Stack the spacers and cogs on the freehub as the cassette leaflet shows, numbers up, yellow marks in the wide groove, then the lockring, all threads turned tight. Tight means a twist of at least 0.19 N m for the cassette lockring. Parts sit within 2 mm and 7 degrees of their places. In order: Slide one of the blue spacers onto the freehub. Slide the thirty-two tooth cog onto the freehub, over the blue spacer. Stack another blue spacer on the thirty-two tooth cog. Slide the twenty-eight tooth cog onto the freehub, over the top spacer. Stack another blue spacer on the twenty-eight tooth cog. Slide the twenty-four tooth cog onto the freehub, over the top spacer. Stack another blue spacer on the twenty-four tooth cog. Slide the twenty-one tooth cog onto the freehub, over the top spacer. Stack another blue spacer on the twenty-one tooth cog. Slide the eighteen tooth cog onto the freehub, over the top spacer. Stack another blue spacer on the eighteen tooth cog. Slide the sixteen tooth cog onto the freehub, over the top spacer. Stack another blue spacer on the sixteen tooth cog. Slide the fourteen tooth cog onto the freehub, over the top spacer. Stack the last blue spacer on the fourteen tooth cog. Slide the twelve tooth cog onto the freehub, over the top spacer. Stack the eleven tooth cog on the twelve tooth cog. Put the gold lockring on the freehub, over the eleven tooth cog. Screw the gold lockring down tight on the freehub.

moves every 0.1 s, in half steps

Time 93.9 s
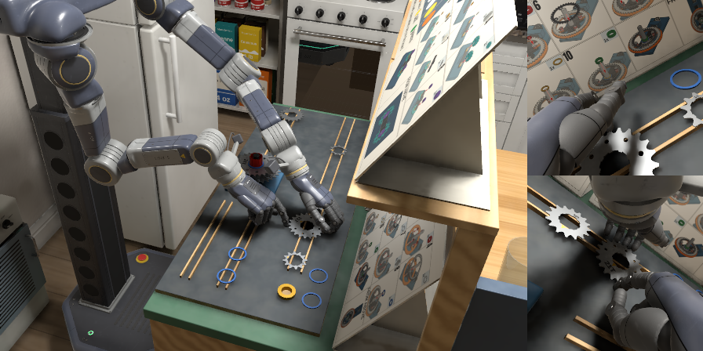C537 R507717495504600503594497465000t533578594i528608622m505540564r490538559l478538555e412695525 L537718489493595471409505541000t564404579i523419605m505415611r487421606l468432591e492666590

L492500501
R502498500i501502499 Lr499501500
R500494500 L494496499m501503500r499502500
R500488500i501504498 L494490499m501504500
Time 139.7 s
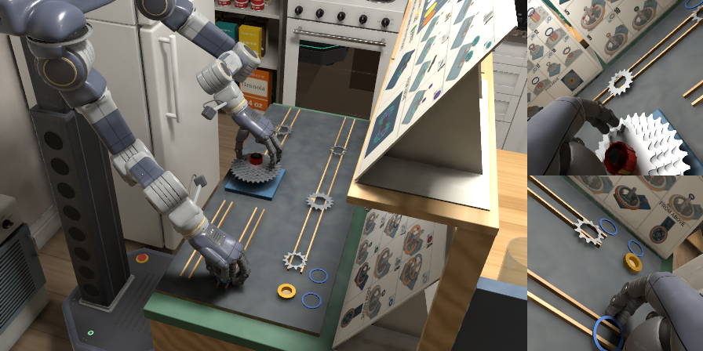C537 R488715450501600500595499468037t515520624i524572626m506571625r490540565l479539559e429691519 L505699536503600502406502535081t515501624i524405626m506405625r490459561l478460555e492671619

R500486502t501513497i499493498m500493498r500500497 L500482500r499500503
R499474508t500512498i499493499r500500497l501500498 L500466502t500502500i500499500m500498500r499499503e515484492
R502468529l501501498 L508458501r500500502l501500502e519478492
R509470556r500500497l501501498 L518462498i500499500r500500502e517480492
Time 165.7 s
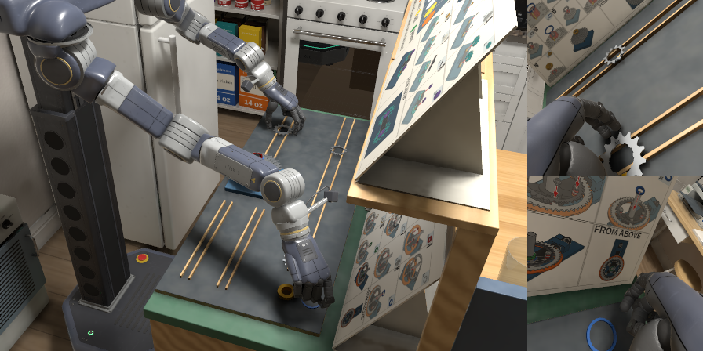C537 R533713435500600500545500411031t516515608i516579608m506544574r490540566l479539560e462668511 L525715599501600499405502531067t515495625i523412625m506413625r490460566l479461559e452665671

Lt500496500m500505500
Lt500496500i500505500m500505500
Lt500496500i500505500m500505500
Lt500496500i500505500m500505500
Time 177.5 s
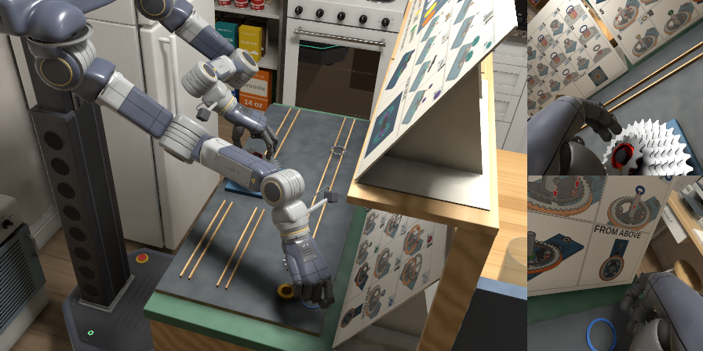C537 R533713435500600500545500411031t516515608i516579608m506544574r490540566l479539560e462668511 L504695537514599500402514517057t515489624i524417625m506417625r490460564l479461559e490673613

L500488502499504504500r500500502l500500501
L500488502501510508500r500500502
L502484500501514510500
L504480501500516514500
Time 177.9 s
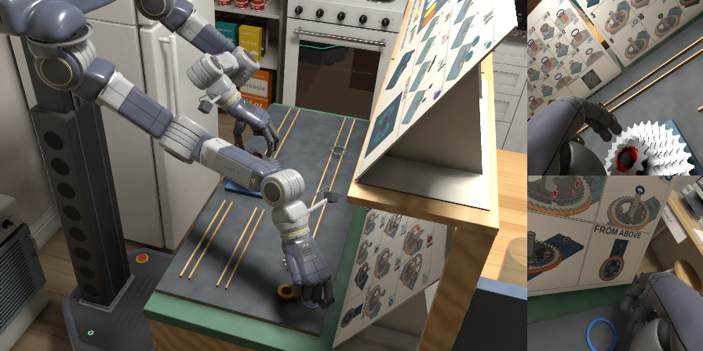C537 R533713435500600500545500411031t516515608i516579608m506544574r490540566l479539560e462668511 L504692537507600499403507525057t515489624i524417625m506417625r490460566l479461560e491672614

L504484501500514512500
L502488500501510508500
L500494500499506504500
hold
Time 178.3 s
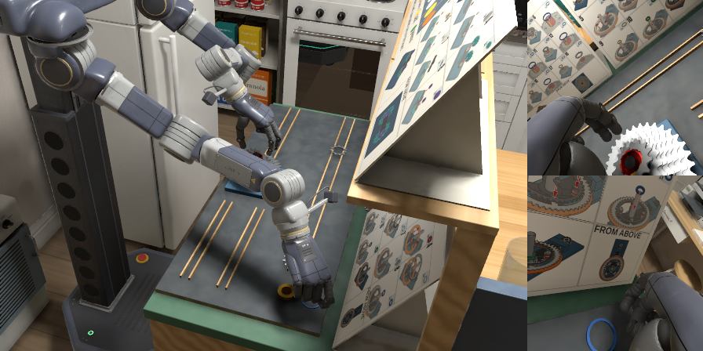C537 R533713435500600500545500411031t516515608i516579608m506544574r490540566l479539560e462668511 L504690536502600499405502531057t515489624i524417625m506417625r490460566l479461560e492671616

hold
L498498502500498500500t500495500i500505500m500505500
L498498502502494500500t500488500i500512500m500512500
L498498502500494500500t500488500i500512500m500512500
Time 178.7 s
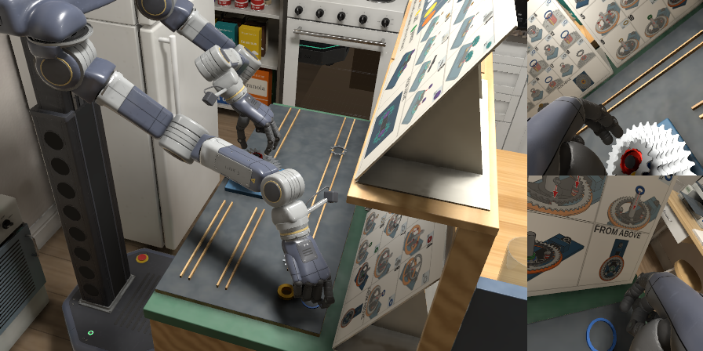C537 R533713435500600500545500411031t516515608i516579608m506544574r490540566l479539560e462668511 L504690536502600500404502529042t515482624i524425625m506425625r490460566l479461560e492671615

L498498502500494500500t500498500i500501500m500501500
Lt500494499i500502499m500502499r500500498l500500498
Lt500498500i500503500m500503500r501500500l501500500
Li500504500m500505500r500500501
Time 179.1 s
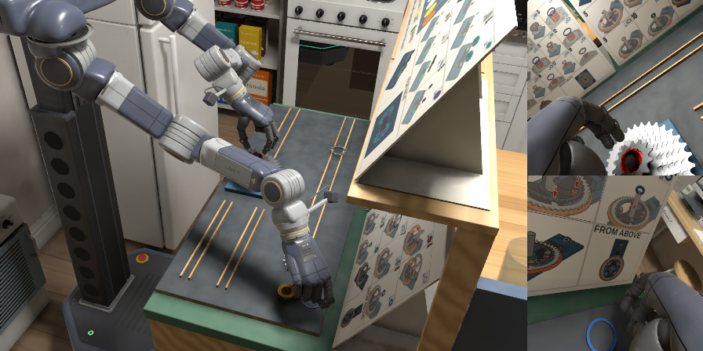C537 R533713435500600500545500411031t516515608i516579608m506544574r490540566l479539560e462668511 L504690537501600500404501527032t515477624i524429625m506429625r490460565l479461559e492671614

Li500500501m500500501r500500501l500500501
Lt500494499i500502499m500502499r500500499l500500499
L498500500t500499500i500501500m500501500r500500499l500500499
L500512500501500504500t500495499i500503499m500504499r500500499
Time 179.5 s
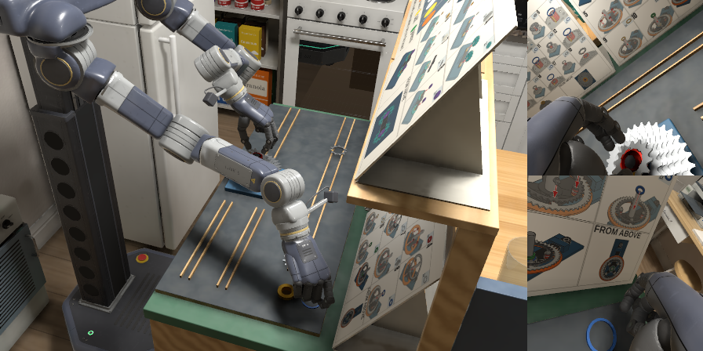C537 R533713435500600500545500411031t516515608i516579608m506544574r490540566l479539560e462668511 L504690536501600500404502527028t515473624i524431625m506431625r490460565l479461559e492671614

L504524499503500508500t500502501i500498501m500499501r500500501l500500501
L504522501i500500501m500499500
L500512502499500504500
L496504501500498502500i500501500
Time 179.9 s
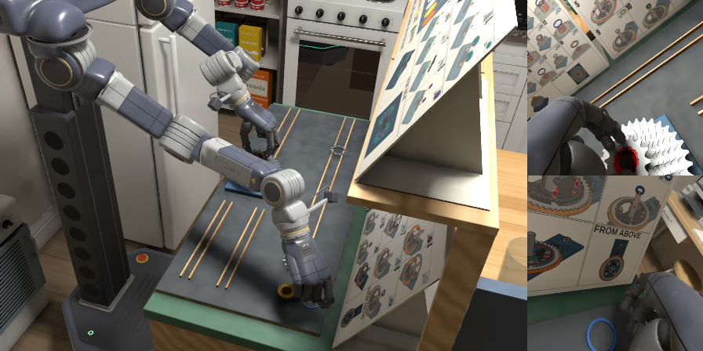C537 R533713435500600500545500411031t516515608i516579608m506544574r490540566l479539560e462668511 L505694536497600501404497527029t515474624i524430626m506431625r490460566l479461560e491672615

hold
L496504501500504500500t500502500e503496506
L496504501500510500500t500503500
L494504501500502498500m500500501
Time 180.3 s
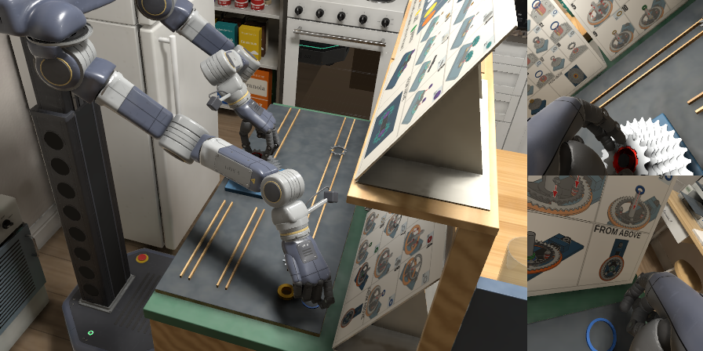C537 R533713435500600500545500411031t516515608i516579608m506544574r490540566l479539560e462668511 L505694536497600501405497530028t515474624i524431626m506431625r490460566l479461560e492671616

L494504501500494498500t500504501
Lt500504501
L496504501500502500500t500505501
L496496503500502498500
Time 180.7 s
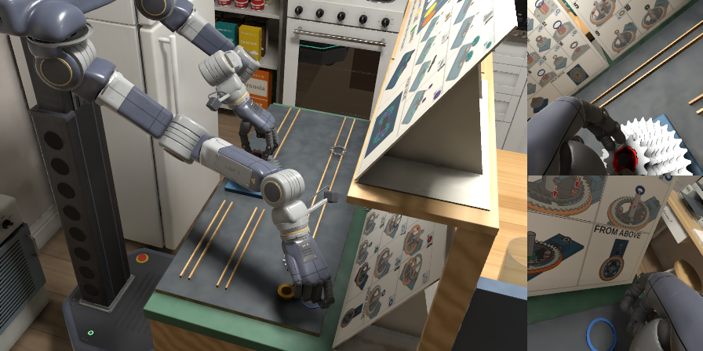C537 R533713435500600500545500411031t516515608i516579608m506544574r490540566l479539560e462668511 L504694536497600501404497528028t515474624i524431626m506431626r490460566l479461560e491672615

L494486503499500496500t500506501
L496480501497498494500t500503500
L498478502499498494500t500499500
L498486502t500497500
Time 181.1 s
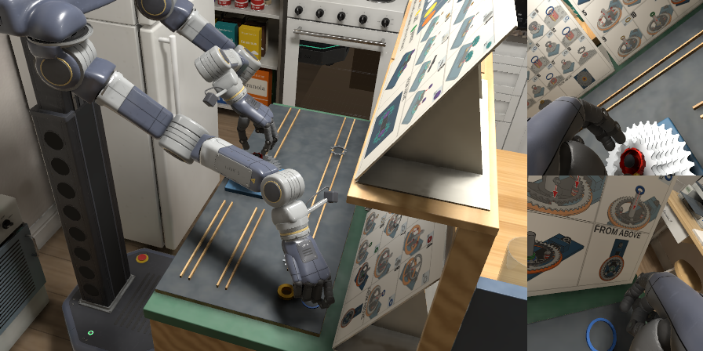C537 R533713435500600500545500411031t516515608i516579608m506544574r490540566l479539560e462668511 L504690537501600500404501527032t515478625i524431626m506431626r490460566l479461560e492671614

L498494500500500498500t500497500
hold
hold
R498498504 L517504512500498500500t500503500i500496500m500497500
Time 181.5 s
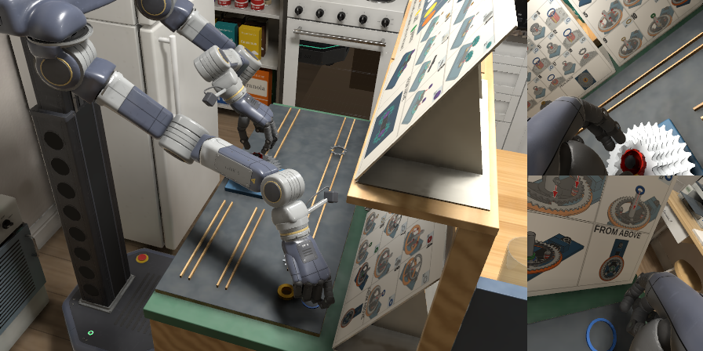C537 R533713435500600500545500411031t516515608i516579608m506544574r490540566l479539560e462668511 L505690537502600500404502527030t515476625i524431626m506431626r490460566l479461560e492671614

L537510525t500512500i500488500m500488500
R499498504 L562518538498496500500t500517500i500483500m500483500e495502554
L580524549e490500561
L588526554500496500500e486500559
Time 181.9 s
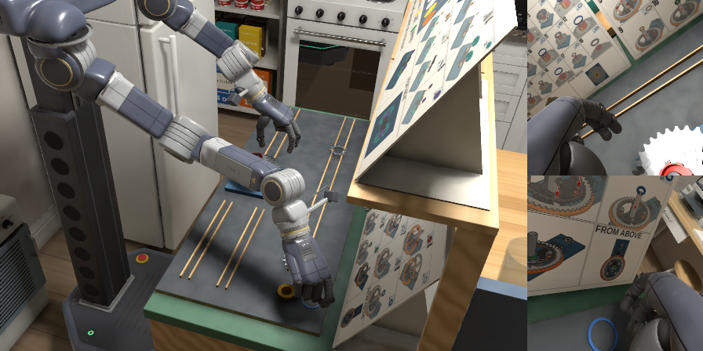C537 R533713436500600500545500411031t516515608i516579608m506544574r490540566l479539560e462668511 L520694545502600500403502524062t515492625i524415626m506414626r490460566l479461560e491671624

L590526554500494500500e487498551
L590526554500494500500e488496543
L590524554500494500500e491496535
L590524554e496494530
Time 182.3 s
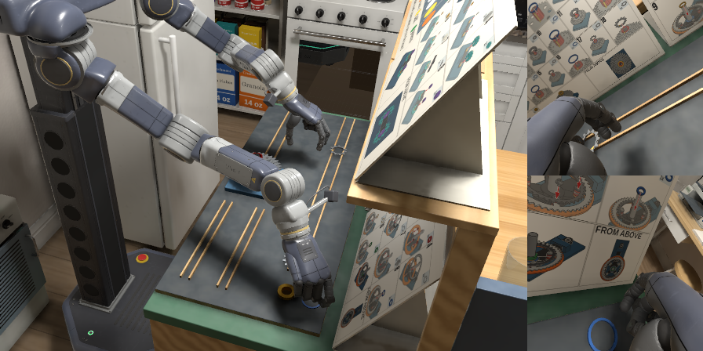C537 R533713435500600500545500411031t516515608i516579608m506544574r490540566l479539560e462668511 L540700557501600500402501520065t515493625i524414626m506413626r490460566l479461560e488670634

L590526552498496498500e499490524
L590524552498494498500
L584522551500494498500
L565518541
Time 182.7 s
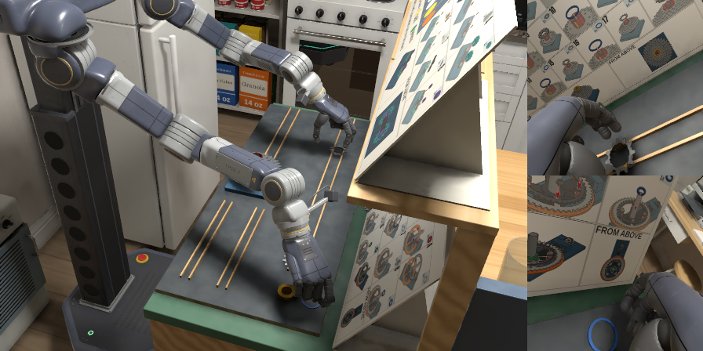C537 R533713436500600500545500411031t516515608i516579608m506544574r490540566l479539560e462668511 L558705568501600500401501517065t515493625i524414626m506413626r490460566l479461560e489668638

L545512526500498498500
L521504513
L504500502
hold
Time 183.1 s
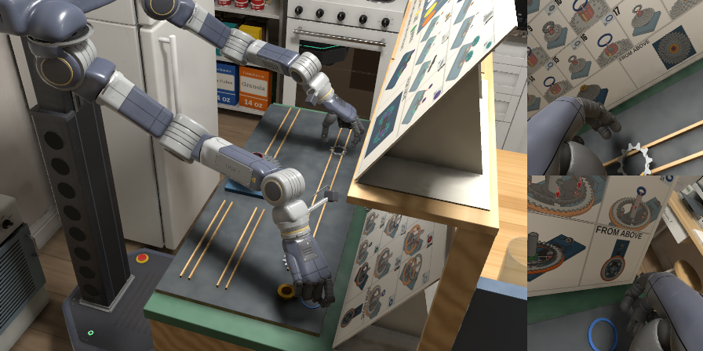C537 R533713436500600500545500411031t516515608i516579608m506544574r490540566l479539560e462668511 L564707572502600500401502516065t515493625i524414626m506413626r490460566l479461560e489667638

L496498499500498500500
hold
hold
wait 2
R496498501
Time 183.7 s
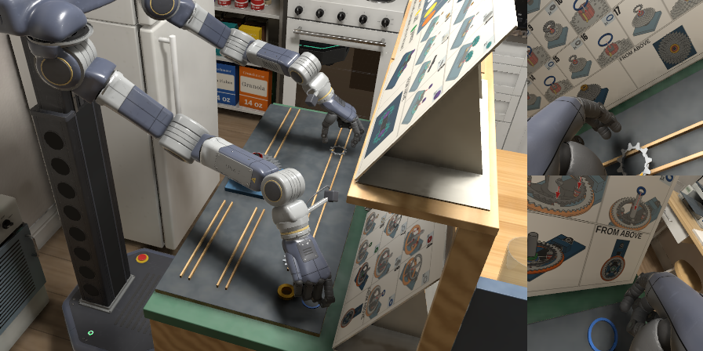C537 R533713436500600500545500411031t516515608i516579608m506544574r490540566l479539560e462668511 L564707571501600500401501515065t515493625i524414626m506413626r490460566l479461560e489667638

R496498503
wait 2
R498498500
hold
R498506498
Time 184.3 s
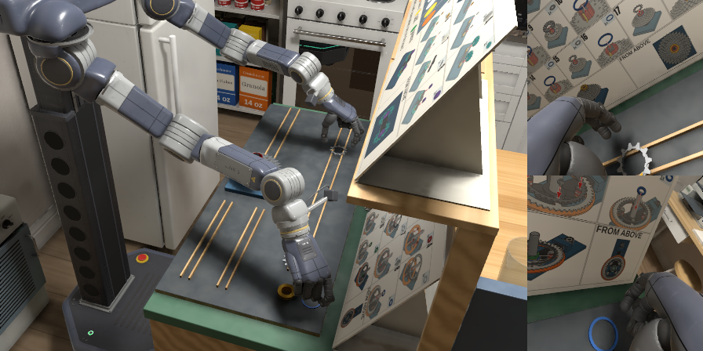C537 R533713436500600500545500411031t516515608i516579608m506544574r490540566l479539560e461668511 L564707571501600500401501515065t515493625i524414626m506413626r490460566l479461560e489667638

R499520496500500502500
R499528496
R498526500
R498520500
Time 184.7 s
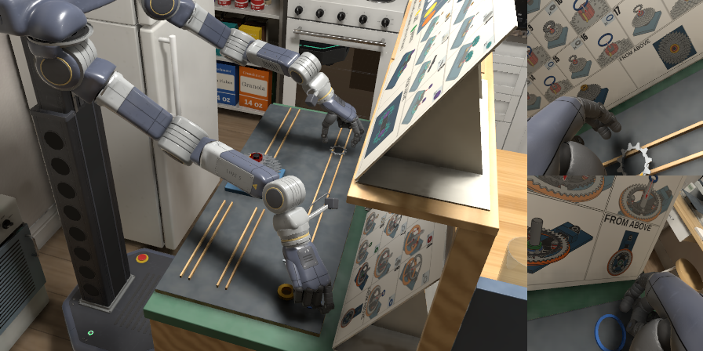C537 R533718435499600500545500411031t516515608i516579608m506544574r490540566l479539560e461669510 L564707571501600500401501515065t515493625i524414626m506413626r490460566l479461560e489667638

R498510500
R498504502
hold
Rt501500500
Rt501503499i500495500
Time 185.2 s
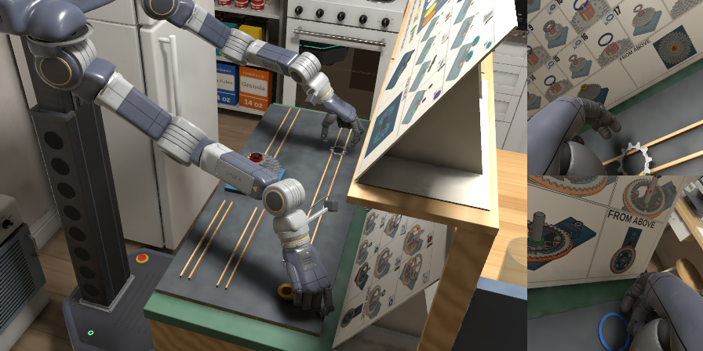C537 R533719435499600500545500411031t515516607i516579608m506544574r490540566l479539560e461669509 L564707572501600500401501515065t515493625i524414626m506413626r490460566l479461560e489667638

Rt501504499
hold
Rt501505500i501495500
R496502503502500500500
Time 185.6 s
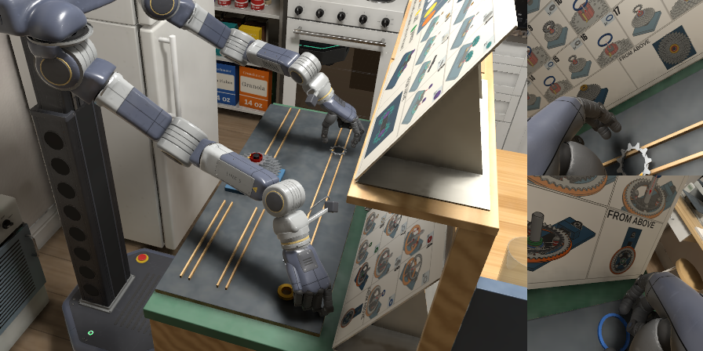C537 R534719435500600499545500411025t516520606i516575607m506544574r490540566l479539560e461669509 L564707571501600500401501516065t515493625i524414626m506413626r490460566l479461560e489667638

R496502503i500495500
Rt500501500i500498500
Rt499499500m500500499
R498500502t500501499i501497499m500500497r500500497l500500497
R496488503l501500497
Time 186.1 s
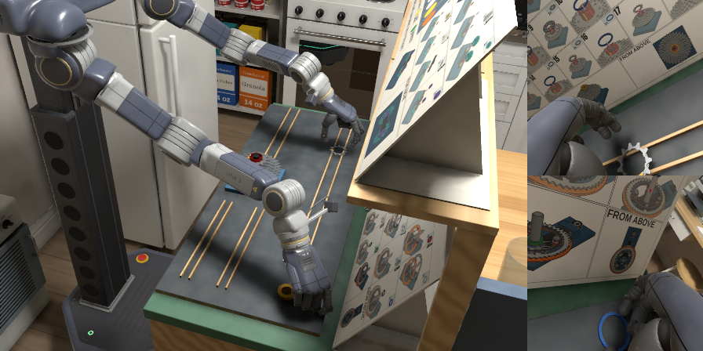C537 R533720435500600500545500411023t516521607i517572607m506544573r490540565l479539559e461669509 L564707571501600500401501515065t515493625i524414626m506413626r490460566l479461560e489667638

R495474509t500504499i500495499m500500497r500500497
R490468533500494500500i500495499m500500497r500500497l501501497
R482468558500486500500m500500497r500500497
R474470579500482500500m500500497
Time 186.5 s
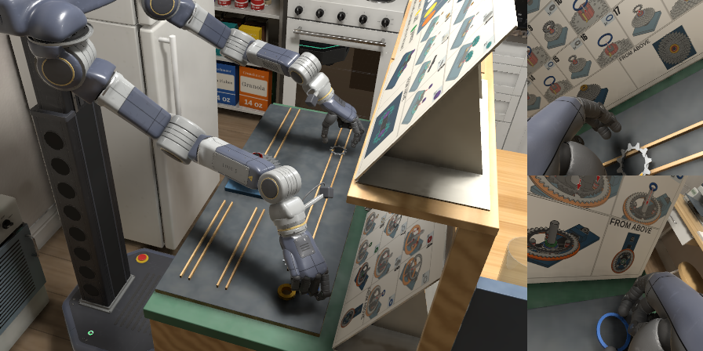C537 R532714442500600500550500413022t517521607i517572607m506544569r490540561l479540555e459671516 L564707571501600500401501515065t515493625i524414626m506413626r490460566l479461560e489667638

R470472593500480500500m500500497r500501497l500500498
R469474599500478500500e458530559
R471472599502476500500m500500497l500501498
R471472599502478500500
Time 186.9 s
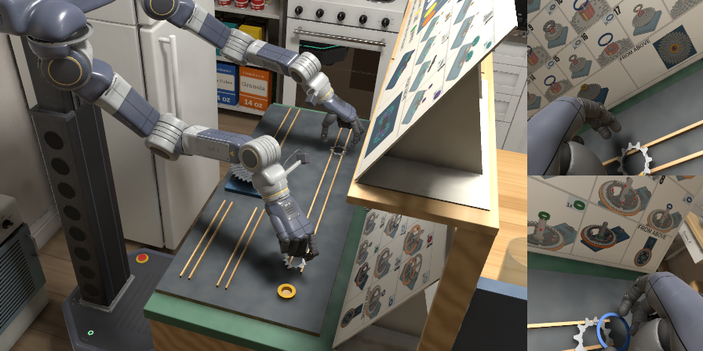C537 R525707463500600499563499423022t517521607i517572607m506544566r490541559l479540553e448679529 L564707572501600500401501515065t515493625i524414626m506413626r490460566l479461560e489667638

R469474599502478502500m500501498r499501499
R469472599502478502500
R471472599502478500500
R471472599502478500500
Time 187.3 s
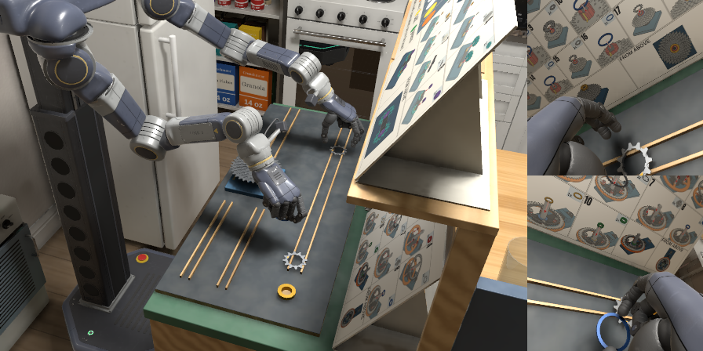C537 R519701485500600500575500434023t517521607i517572607m506545564r490542558l479541552e437684535 L564707572501600500401501515065t515493625i524414626m506413626r490460566l479461560e489667638

R469472599500478502500e463510523
R469472599500476502500e465508522
R471474599502476500500e468508516
R471478599502478500500e470506514
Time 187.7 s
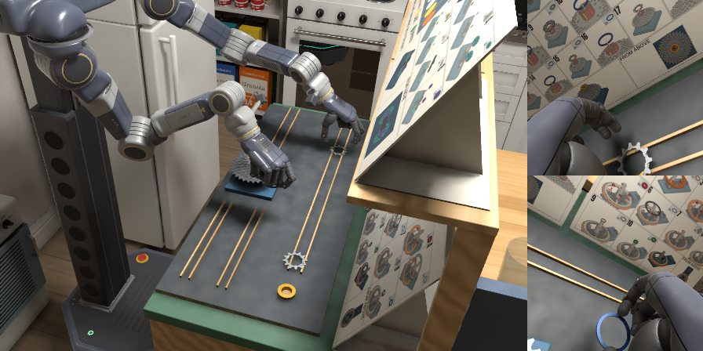C537 R512695507500600499586499449023t517521607i517572607m506545564r490542558l479541552e427687539 L564707572501600500401501515065t515493625i524414626m506413626r490460566l479461560e489667638

R469484601502478502500
R469496599502478502500
R472508593502478500500
R476512574500484500500
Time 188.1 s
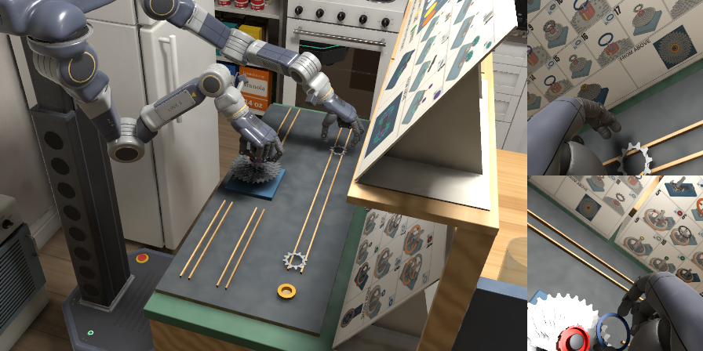C537 R506694529500600500593500464023t517521607i517572607m506545564r490542558l479541552e419690540 L564707572501600500401501515065t515493625i524414626m506413626r490460566l479461560e489667638

R483512550500490500500
R491508525502494500500
hold
hold
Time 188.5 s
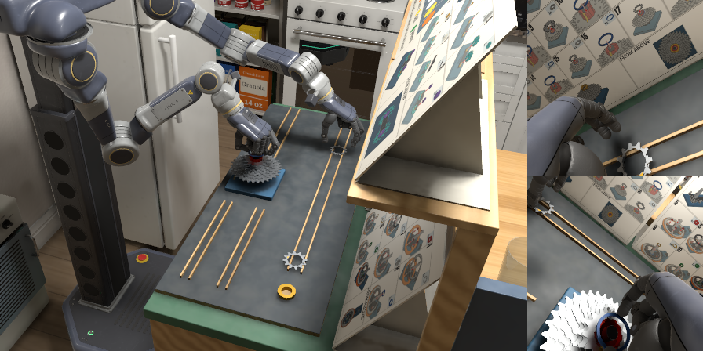C537 R504696536500600500595500469023t517521607i517572607m506545564r490542558l479541552e416691539 L564707572501600500401501515065t515493625i524414626m506413626r490460566l479461560e489667638

hold
hold
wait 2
R499500496
hold
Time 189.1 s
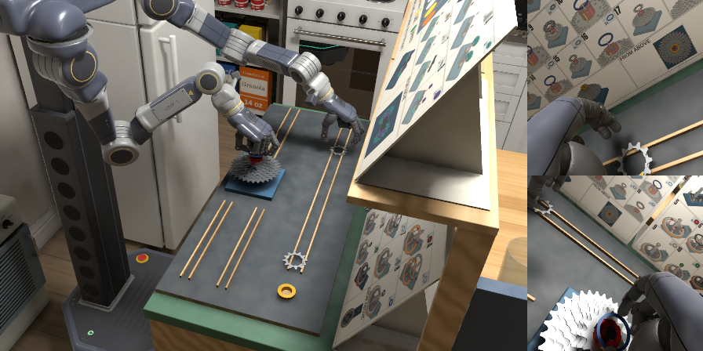C537 R504696536500600500595500468023t517521607i517572607m506545564r490542558l479541552e416691539 L564707572501600500401501515065t515493625i524414626m506413626r490460566l479461560e489667638

hold
R496498499
R496500499498500502500
R498504502490500503500
R500506502485500504500
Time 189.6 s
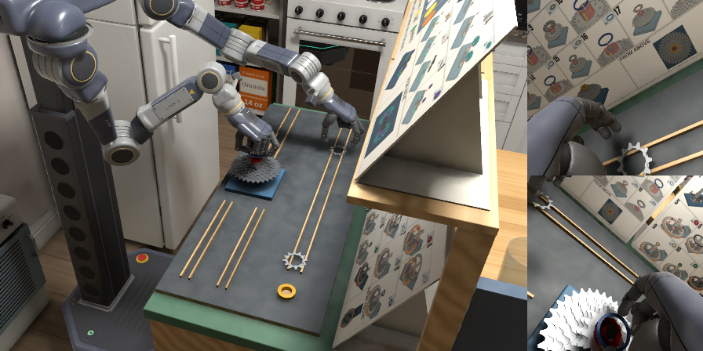C537 R504697536498600495595500468023t517521607i517572607m506545564r490542558l479541552e416690539 L564707572501600500401501515065t515493625i524414626m506413626r490460566l479461560e489667638

R500506502489500505500
R498506500
hold
R497500496
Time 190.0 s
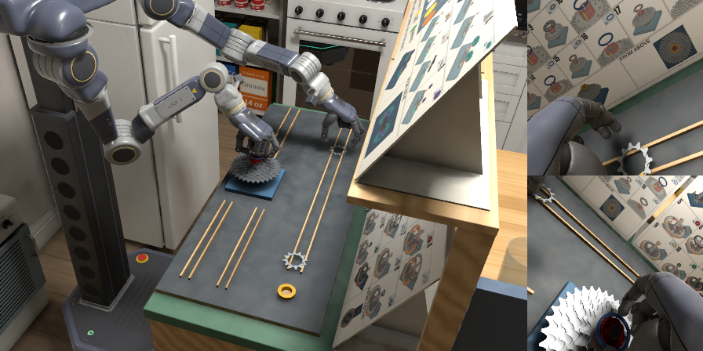C537 R504698536496600492595501468023t517521607i517572607m506545564r490542558l479541552e417690539 L564707572501600500401501515065t515493625i524414626m506413626r490460566l479461560e489667638

R497500496
hold
R496500498504500499500
R496498498508500497500
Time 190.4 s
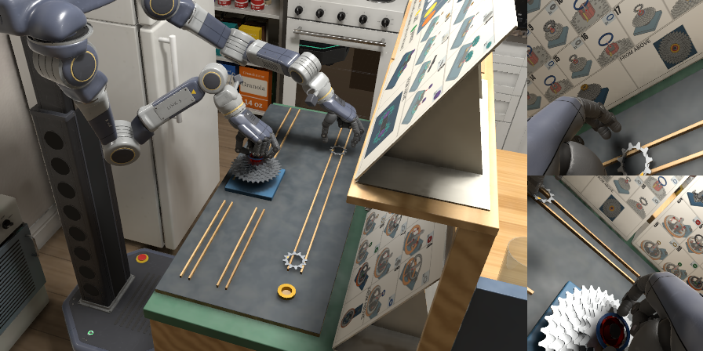C537 R504698536497600494595501469023t517521607i517572607m506545564r490542558l479541552e416690539 L564707572501600500401501515065t515493625i524414626m506413626r490460566l479461560e489667638

R497500496509500495500
R496500498506500497500
R498500498506500499500
R498500500506500499500t500502499i501497499m500500501r500501500
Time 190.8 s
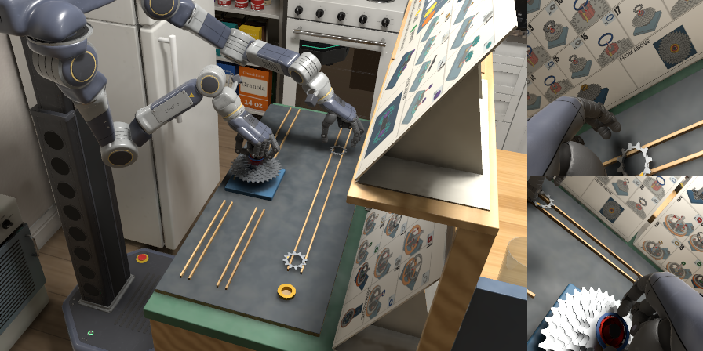C537 R504698536499600499595501469023t517521607i517572607m506545564r490542558l479541552e416691538 L564707572501600500401501515065t515493625i524414626m506413626r490460566l479461560e489667638

Rm500500502r500500501l500500501
Rm500499503r500500502
Ri500497499l500499502
hold
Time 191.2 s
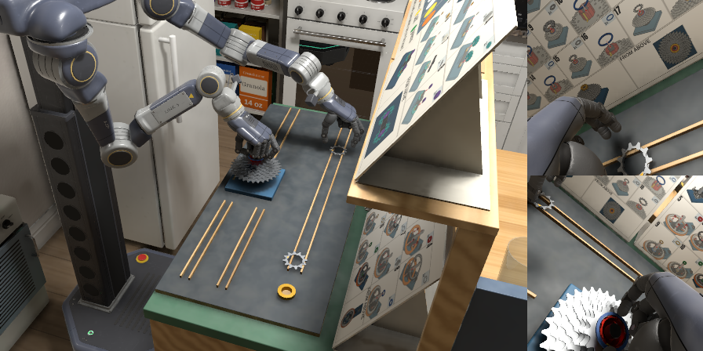C537 R504699536499600500595501469022t517521607i517572607m506544567r490542560l478540554e415691537 L564707572501600500401501515065t515493625i524414626m506413626r490460566l479461560e489667638

hold
R498504498
R498510498i500498499m500500501
Rt500501500i500499500m500500501
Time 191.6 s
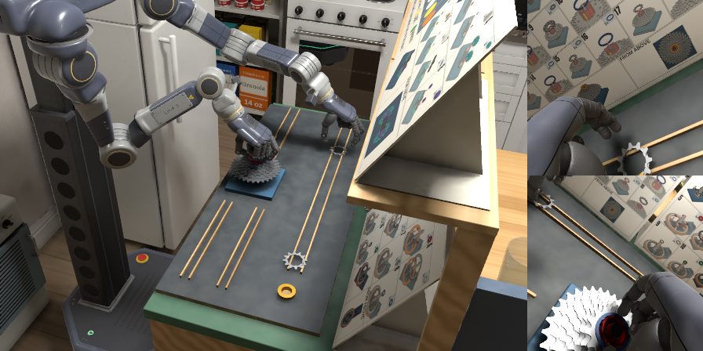C537 R504699536499600500595501468022t517521607i517572607m506544567r490542560l478540554e415691537 L564707572501600500401501515065t515493625i524414626m506413626r490460566l479461560e489667638

Rt500499500i500501500m500500499
R498502500t500497500i500502500m500500499
Rt498496500i499504500
Rt499495501i499506500m500500503r500500502l500500502
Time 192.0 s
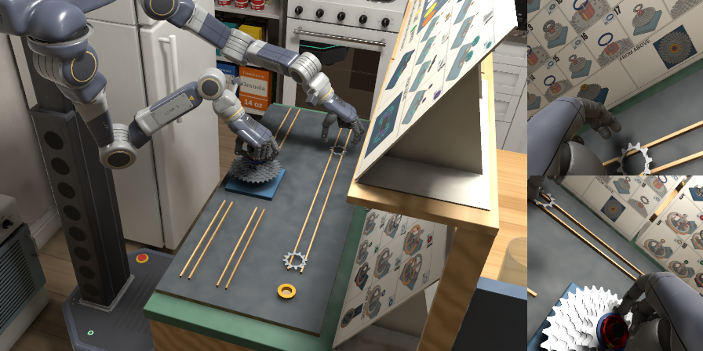C537 R504700536499600500595501469027t516518607i516575607m506544567r490542560l478540554e415692536 L564707572501600500401501515065t515493625i524414626m506413626r490460566l479461560e489667638

Rm500500505r500498503
Rm500500506r500498503
Rr500499503l501500502
Rm500500503
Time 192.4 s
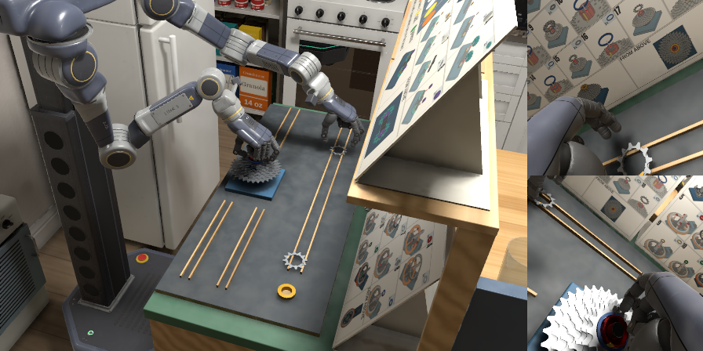C537 R504700536499600500595501469031t516515608i516578607m506543573r490540564l478540557e415692536 L564707572501600500401501515065t515493625i524414626m506413626r490460566l479461560e489667638

Rr500500502
R498494500r500500502l500500502
R498486500
R496476498
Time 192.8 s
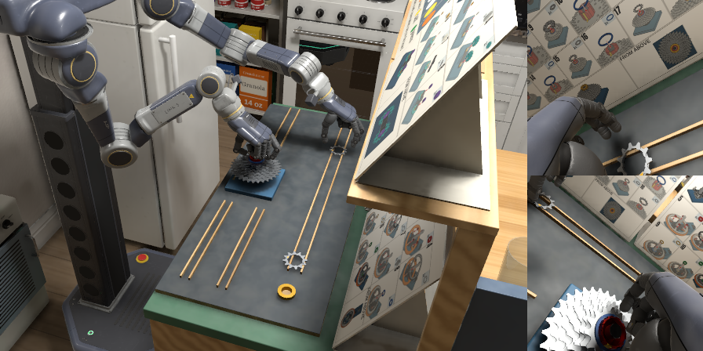C537 R504698536499600500595501469031t516515608i516578607m506543574r490540566l478540559e415691537 L564707572501600500401501515065t515493625i524414626m506413626r490460566l479461560e489667638

R496466498l501499501
R498466500
R498474500
R498486500
